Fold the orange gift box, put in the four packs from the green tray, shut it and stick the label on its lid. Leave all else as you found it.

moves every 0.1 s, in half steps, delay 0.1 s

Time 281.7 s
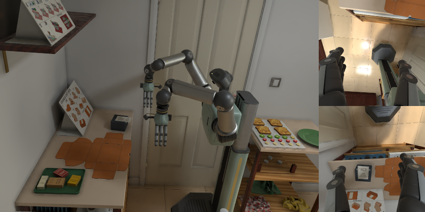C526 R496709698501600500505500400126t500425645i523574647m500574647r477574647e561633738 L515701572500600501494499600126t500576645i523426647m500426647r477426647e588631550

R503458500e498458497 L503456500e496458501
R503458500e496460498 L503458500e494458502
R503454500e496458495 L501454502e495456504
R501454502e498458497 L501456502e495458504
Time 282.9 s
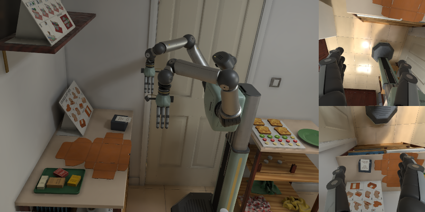C526 R496681698501600500505500400126t500425645i523574647m500574647r477574647e561605738 L515673572500600501494499600126t500576645i523426647m500426647r477426647e588604550

R504458502e498460497 L504458502e497460502
R504458502e496460498 L504458502e496460501
R503456500e496460498 L503456500e494458502
R503458500e495460496 L503458500e494458502
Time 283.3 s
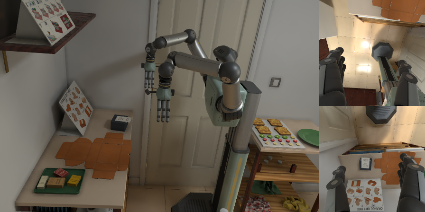C526 R496672698501600500505500400126t500425645i523574647m500574647r477574647e561596738 L515664572500600501494499600126t500576645i523426647m500426647r477426647e588595550

R503454500e496458495 L501454502e495456504
R503456500e498458497 L501456502e495458504
R503456500e498460497 L504456502e495458504
R504460502e496462498 L504460502e496462501
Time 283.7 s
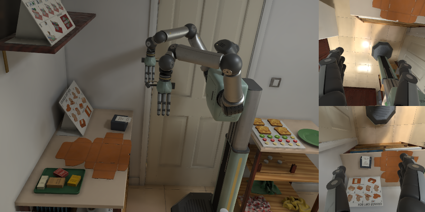C526 R496663698501600500505500400126t500425645i523574647m500574647r477574647e561587738 L515655572500600501494499600126t500576645i523426647m500426647r477426647e588586550

R504458502e496460498 L503458500e494460502
R501458502e495460496 L503458500e494460502
R501458502e496460495 L503456500e495458504
R503460500e496460495 L503458500e495460504
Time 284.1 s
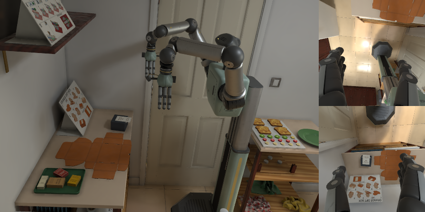C526 R495654698501600500505500400126t500425645i523574647m500574647r477574647e561578738 L515646572500600501494499600126t500576645i523426647m500426647r477426647e588577550

R504460502e496462498 L504460502e496460501
R504466502e494464502 L504466502e493464498
R503476500e491470502 L504474502e492470496
R503482500e494480499 L501482502e493480498
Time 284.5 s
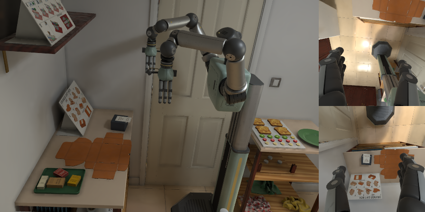C526 R496647698501600500505500400126t500425645i523574647m500574647r477574647e561570738 L515639572500600501494499600126t500576645i523426647m500426647r477426647e588569549

R503488500e496490498 L501490502e494490502
hold
hold
hold
hold
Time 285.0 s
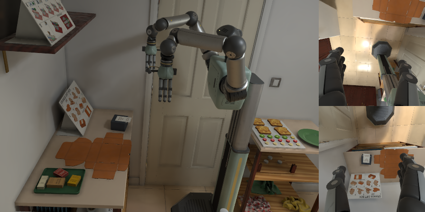C526 R496646698501600500505500400126t500425645i523574647m500574647r477574647e561569739 L515638572500600501494499600126t500576645i523426647m500426647r477426647e588568549

B504499505
B513497517
L500498500 B523494531
B532491543
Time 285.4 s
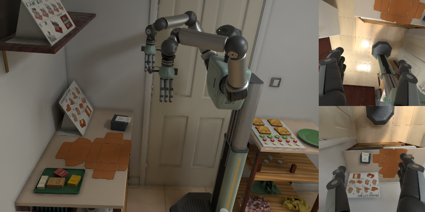C526 R490645693500600500510500400126t500425645i523574647m500574647r477574647e551569736 L516637568499600501490499599126t500576645i523426647m500426647r477426647e587568549

B540490552
B546490559
B549489564
B549489564
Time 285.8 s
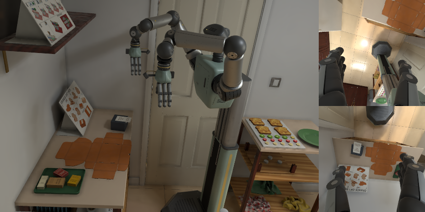C526 R464647672501600500527500404126t500425645i523574647m500574647r477574647e519569724 L510638553500600500473500596126t500576645i523426647m500426647r477426647e587568546

B547489562
B542491555
B535492547
B525494534
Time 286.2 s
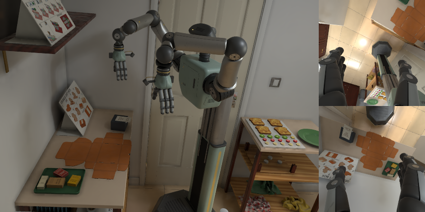C526 R445646646501600500542500409126t500425645i523574647m500574647r477574647e491569708 L511638536500600501457499590126t500576645i523426647m500426647r477426647e588568543

B516495522
hold
hold
hold
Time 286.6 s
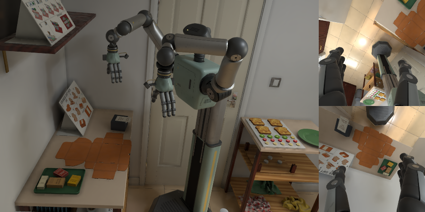C526 R442646640501600500546500411126t500425645i523574647m500574647r477574647e485569704 L512638533500600501454499589126t500576645i523426647m500426647r477426647e589568543

hold
hold
hold
hold
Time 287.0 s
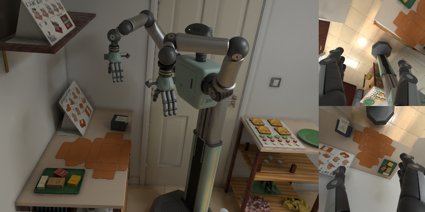C526 R442646640501600500546500411126t500425645i523574647m500574647r477574647e485569704 L512638533499600501454499589126t500576645i523426647m500426647r477426647e588568543

hold
hold
L506496505
Lt500502499i500498499m500498499r500498499
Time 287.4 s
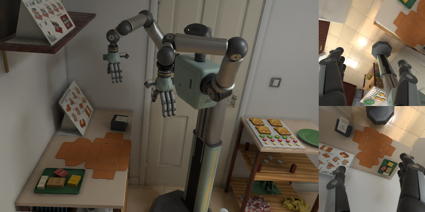C526 R442646640501600500546500411126t500425645i523574647m500574647r477574647e485569704 L512638533499600500454499589126t500576645i523426647m500426647r477426647e588568543

Lt500510494i500490495m500490495r500490495
Lt500519487i500480489m500480489r500480489
Lt500524482i500475484m500475484r500475484
R501500502 Lt500520484i500480486m500480486r500480486
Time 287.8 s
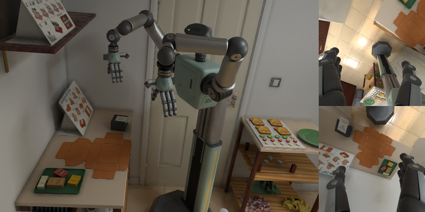C526 R442646640501600500546500411126t500425645i523574647m500574647r477574647e484569704 L511638533500600501454499589126t500590636i523409638m500409638r477409638e587568543

hold
hold
hold
hold
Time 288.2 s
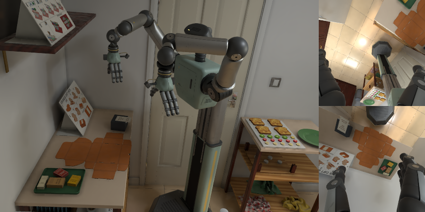C526 R442646640501600500546500411126t500425645i523574647m500574647r477574647e484569704 L512638533499600500454499589126t500602626i523398629m500398629r477398629e588568543

Rt500498499i500503499m500503499r500503499
Rt500490494i500510495m500510495r500510495
Rt500481487i500520489m500520489r500520489
Rt500476482i500524484m500524484r500524484
Rt500480484i500520486m500520486r500520486
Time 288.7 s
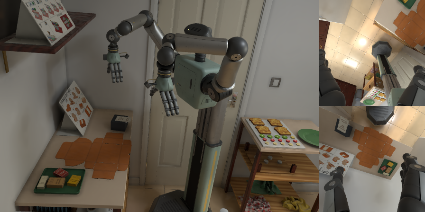C526 R442646640501600500546500411126t500414639i523587640m500587640r477587640e484569704 L512638533500600500454499589126t500602625i523398629m500398629r477398629e588568543

hold
hold
hold
hold
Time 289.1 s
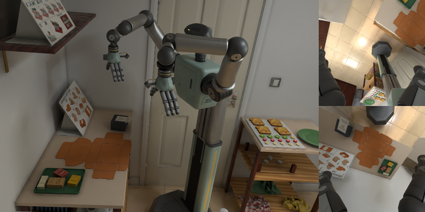C526 R442646640501600500546500411126t500398626i523602629m500602629r477602629e484569704 L512638533499600500454499589126t500602625i523398629m500398629r477398629e588568543

hold
L504498499
L508498494500498503500
L512498486499498506500
L515500481499498508500
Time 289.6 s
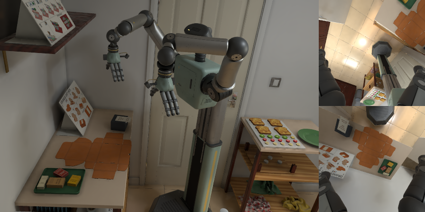C526 R442646640501600500546500411126t500398625i523602629m500602629r477602629e484569704 L512638532499600500453499588126t500602625i523398629m500398629r477398629e589568542

L517500477499496508500e530506490
L521502474498496511500e536508491
L521502471497496512500e543514487
L523506470498496514500e548522481
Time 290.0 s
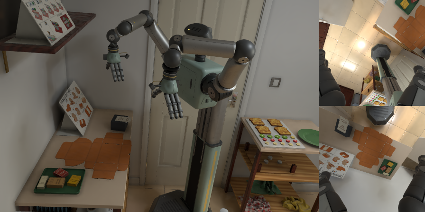C526 R442646640501600500546500411126t500398625i523602629m500602629r477602629e484569704 L516638526491600499451496587126t500602625i523398629m500398629r477398629e599571539

L524508469501494517500e554526479
L523512470502494519500e560532477
L522516473501496522500e560540477
L517520479503496523500e561548474
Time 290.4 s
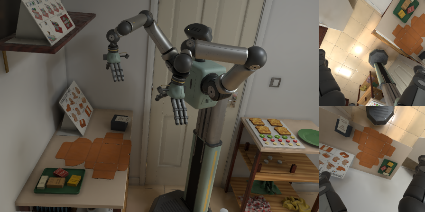C526 R442646640501600500546500411126t500398625i523602629m500602629r477602629e484569704 L520641519478598499448489585126t500602625i523398629m500398629r477398629e612578534

L509524486504498525500e559556472
L502528493505498526500e557564472
L496534498506494528500e553574470
L491544502512488526500e545582466
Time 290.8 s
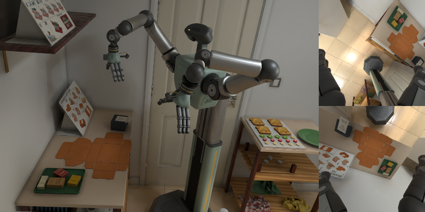C526 R442646640501600500546500411126t500398625i523602629m500602629r477602629e484569703 L521647516460592502450477583126t500602625i523398629m500398629r477398629e626592528

L488560501520480523500e533590465
L486582501531468517500e521598464
L484602505537460509500e508602464
L481614517542458503500e496604465
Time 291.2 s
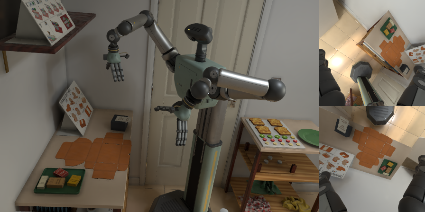C526 R442646640501600500546500411126t500398625i523602629m500602629r477602629e484569703 L518662516446584509440455566126t500602625i523398629m500398629r477398629e631613520

L473618538543458500500e486606468
L465620559543460497500e473608471
L459616581544466494500e462612473
L456608601544470492500e450612480
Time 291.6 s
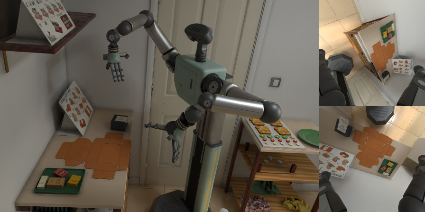C526 R442646640501600500546500411126t500398625i523602629m500602629r477602629e484569704 L511689525443580519425440528126t500602625i523398629m500398629r477398629e625636514

L451596618543472490500e436606486
L450588636542476488500e423600491
L453578644536482488500e415588497
L458566643529486488500e411576502
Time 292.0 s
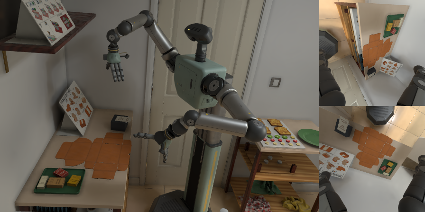C526 R442646640501600500546500411126t500398625i523602629m500602629r477602629e484569704 L500710551444576533418443494126t500602625i523398629m500398629r477398629e610657512

L460556639522488489500e405562504
L467548628514492489500e402550510
L471544617508496491500e402540514
L477542615502498493500e399530516
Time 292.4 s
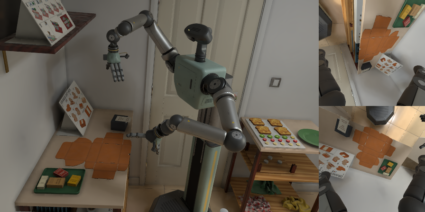C526 R442646640501600500546500411126t500398625i523602629m500602629r477602629e485569704 L492722577447575540415451480126t500602625i523398629m500398629r477398629e595667513

L486538607498498494500e402518520
L495536602495500494500e400510524
L501534590494500495500e407502526
L506534581492502496500e411494525
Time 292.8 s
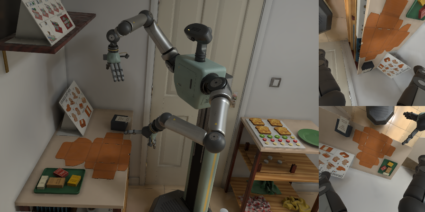C526 R442646640501600500546500411126t500398625i523602629m500602629r477602629e484569704 L488732602451579538413456480126t500602625i523398629m500398629r477398629e569671518

L512532569489502498500e416490529
L514532555486502498500e420488531
L518530547486502498500e424482533
L515528533486500501500e433478531
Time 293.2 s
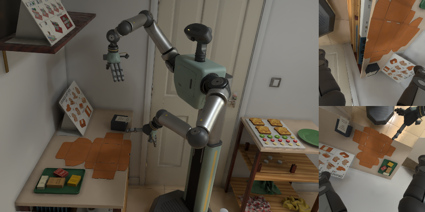C526 R442646640501600500546500411126t500398625i523602629m500602629r477602629e484569704 L490739616453583532412456485126t500602625i523398629m500398629r477398629e552669525

L517526525485500504500e439478529
L515524516485502504500e446478528
L514520509487502502500e452474526
L512518503488500504500e459476526
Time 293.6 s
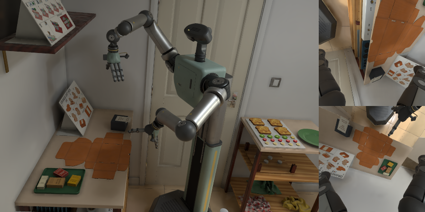C526 R442646640501600500546500411126t500398625i523602629m500602629r477602629e484569704 L492745620451584523413452490126t500602625i523398629m500398629r477398629e540664531

L510516500486500505500e463482521
L509514498488502504500e469482521
L508510497491502504500e477482515
L506506495492500503500e481486515
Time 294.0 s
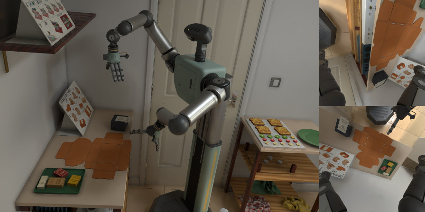C526 R442646640501600500546500411126t500398625i523602629m500602629r477602629e484569704 L494748620449585516414449495126t500602625i523398629m500398629r477398629e534661535

L506506495494500502500e486490511
Le492492506
L502500499498500501500
hold
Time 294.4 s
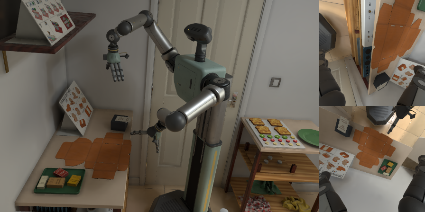C526 R442646640501600500546500411126t500398625i523602629m500602629r477602629e484569704 L494750619447584513415447497126t500602625i523398629m500398629r477398629e531659537

hold
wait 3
L506498501
hold
hold
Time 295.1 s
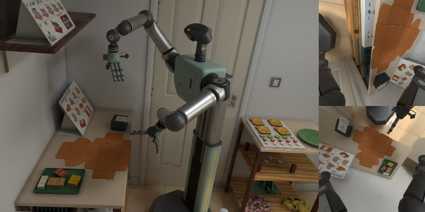C526 R442646640501600500546500411126t500398625i523602629m500602629r477602629e484569704 L495750619447584513415447498126t500602625i523398629m500398629r477398629e531659537

hold
R498548511500506500500t500503503i500497502m500497502r500497502 Lt500497503i500503502m500503502r500503502
R493596520500512500500t500506506i500493504m500493504r500493504 Lt500493506i500507504m500507504r500507504
R488616524500514500500t500510508i500490506m500490506r500490506e448552527 Lt500490509i500511506m500511506r500511506
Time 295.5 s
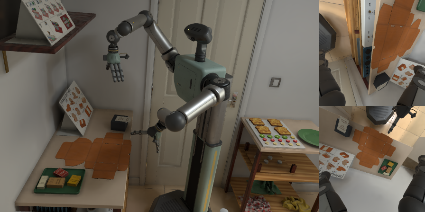C526 R442650641501600500544500410126t500398626i523602629m500602629r477602629e482571705 L495750619447584513415447498126t500602625i523398629m500398629r477398629e531659537

R488616524498514501500t500512510i500489507m500489507r500489507e453550521 Lt500488510i500512507m500512507r500512507
R490614523498514501500t500512510i500489508m500489508r500489508e447566523 L501498502t500488510i500511508m500511508r500511508
R493614523498514501500t500511508i500489507m500489507r500489507e445576520 Lt500487509i500511508m500511508r500511508
R493612523500514500500t500512508i500490507m500490507r500490507e446584518 Lt500487508i500512508m500512508r500512508
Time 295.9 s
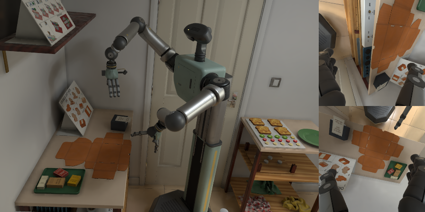C526 R438679647501600500533500406126t500410636i523588638m500588638r477588638e468587712 L495750619447584513415447498126t500590636i523412638m500412638r477412638e531659537

R491614522500514500500i500490506m500490506r500490506e451582515 Lt500487507i500512507m500512507r500512507
R491614522498514501500i500494503m500494503r500494503e457588516 Lt500488505i500512505m500512505r500512505
R491614522498514501500t500505503i500493504m500493504r500493504e464584512 Lt500491503i500512503m500512503r500512503
R491612522498514501500t500504502e469588509 Lt500493502i500511501m500511501r500511501
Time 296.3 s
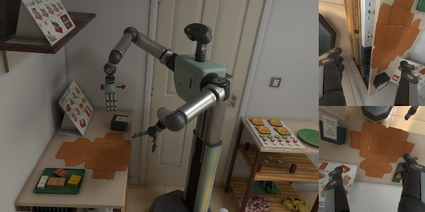C526 R436701651501600500524500403126t500419642i523578644m500578644r477578644e461601715 L495750619447584513415447498126t500578643i523424645m500424645r477424645e531659537

R490614523500516503500t500504502i500497502m500497502r500497502e474586505 Lt500497501i500510500m500510500r500510500
R490614523500516503500t500502501i500498501m500498501r500498501 Lt500497500i500509500m500509500r500509500
R491612522500514500500t500508503i500495502m500495502r500495502e483582501 Lt500495500i500510500m500510500r500510500
R491612522500514500500t500501501i500499500m500499500r500499500e486582498 Lt500492500i500511500m500511500r500511500
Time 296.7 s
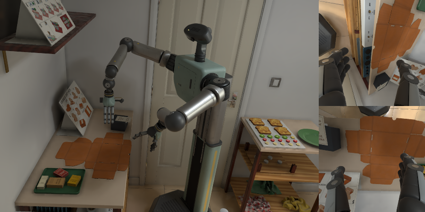C526 R434726656500600500513500401126t500423644i523574647m500575647r477575647e455619717 L495750619447584513415447498116t500571645i523438647m500438647r477438647e531659537

R491616522498514501500 Lt500490500i500511500m500511500r500511500
R492614519498514501500i500502499m500502499r500502499 Lt500489500i500510500m500510500r500510500
R493604520498512501500 Lt500490500i500505500m500505500r500505500
R497564512500508503500 Lt500490499i500504500m500504500r500504500
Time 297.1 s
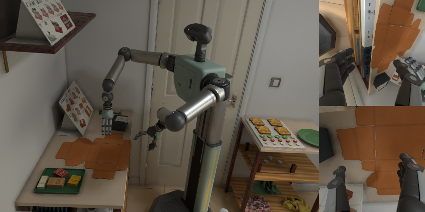C526 R431754661501600500501500400126t500424645i523573647m500573647r477573647e453639716 L495750619447584512415447498091t500560646i523452647m500452647r477452647e531659537

R501522504 Lt500490499
Lt500497500
Lt500489501i500508500m500508500r500508500
Lt500499500i500501500m500501500r500501500
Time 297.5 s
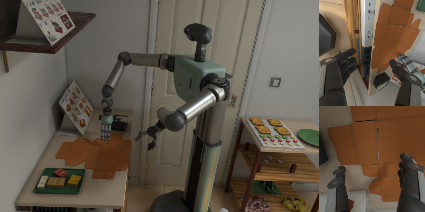C526 R430760663500600500499500400126t500424645i523574647m500574647r477574647e453641715 L495750619447584513415447498080t500552645i523454647m500454647r477454647e531659537

Lt500496500
R502496499 Lt500499499i500497500m500497500r500497500
R503494498
hold
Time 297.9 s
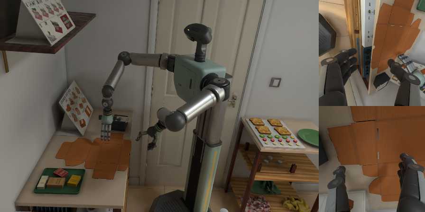C526 R430760663500600500499500400126t500424645i523574647m500574647r477574647e453641715 L495750619447584513415447498075t500548645i523455647m500455647r477455647e531659537

hold
hold
R502548499e499542483
R500594500499498498500
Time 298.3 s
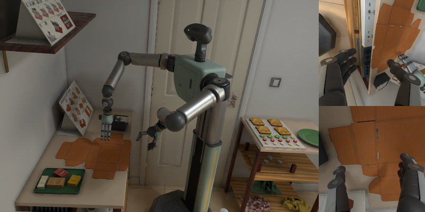C526 R430763662500600500499500400126t500424645i523574647m500574647r477574647e453643715 L495750619447584513415447498074t500547645i523455647m500455647r477455647e531659537

R503594500
R504560499 L502502499
R525526496 L506510498
R546514498501498502500 L509522498
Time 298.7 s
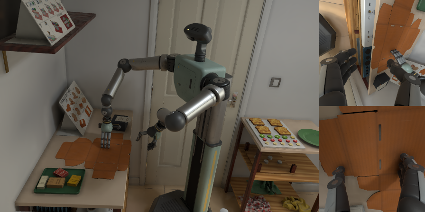C526 R431776662500600500500500400126t500422644i523574647m500574647r477574647e453652711 L495751619447584513415447498074t500547645i523455647m500455647r477455647e532659537

R565514496502496499500t500503501 L505530496500498500500
R576514495500496497500 L504530495
R582514495500494497500t500504501 L508530497e503508500
R583514497t500505502i500498501 L508530497e500506503
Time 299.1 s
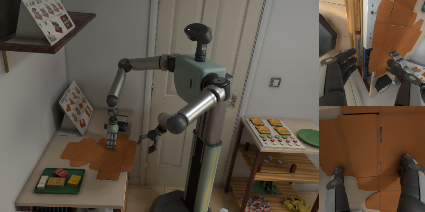C526 R442776660500600499501499400126t500421644i523575646m500575646r477575646e454653713 L496757618447584512415447497074t500547645i523455647m500455647r477455647e533662537

R574514499502496499500t500506502e501510494 L506528498500498500500
R564514499502496499500t500507503m500498501 L506526498
R541514501t500507503i500496501r500498501 L503516498
Rt500505502i500497501
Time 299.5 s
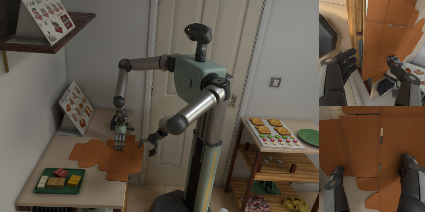C526 R454776659499600500503500400126t500421643i523576646m500576646r477575646e454653714 L497763617447584511415447496074t500547645i523455647m500455647r477455647e533664538

R514514505t500507503i500495502m500496501r500497501
Rt500510504i500494503m500494502r500495502 L503498500
Rt500515506i500491504m500492503r500492503 L500506500
Rt500516506m500492503r500492503 L480550493500506500500e524536495
R514516505i500491503 L456588486500512500500e547570492
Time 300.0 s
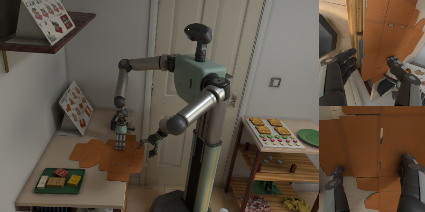C526 R454776659499600499503499400126t500422643i523576646m500575646r477574646e454653714 L496765618447584512415447497074t500547645i523455647m500455647r477455647e535667537

R514518505t500514506 L439570486501510502500e537560499
R514520505t500512504i500493502m500494502r500495502 L434524492t500498500i500501500m500501500r500501500
R512520506t500510504i500495502m500496502 L458482497500502497500t500496500i500502500m500502500r500502500
Rt500509504i500496502r500497501 L486454501499500496500t500498500i500501500m500501500r500501500
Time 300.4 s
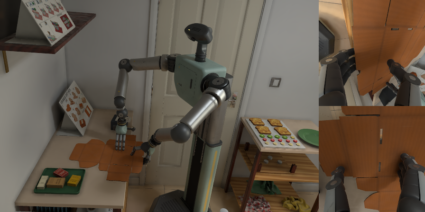C526 R455776659499600499503499400126t500422644i523575646m500573646r477573647e454653714 L484776615448584515415447502074t500547645i523455647m500455647r477455647e538674538

Rt500507503i500497502m500498501r500498501 L490444500500500493500t500498500r500501500
L480444500500500490500t500491500i500504500m500505500r500506500
Rt500506503i500497501r500498501 L468448501500500490500t500481497i500510499m500510499r500512499
Rm500498501r500498501 L460458500500500490500t500478497i500512499m500513499r500514499
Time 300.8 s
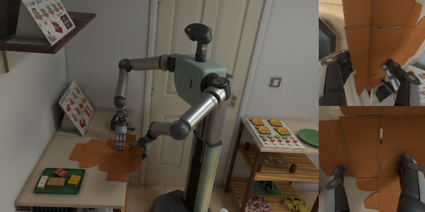C526 R455776659499600499504499400126t500422644i523575646m500574646r477574647e454653714 L481766615453587515412452502068t500542645i523456647m500455647r477454647e535669537

Rt500505503 L450468500500498490500t500476494i500515498m500516498r500516498
Rt500505502i500498501m500499501r500499500 L444480502500498493500t500508501i500503500m500503500r500504500
L441492502499500496500i500501500
Rt500504501m500499500 L443506501r500497501
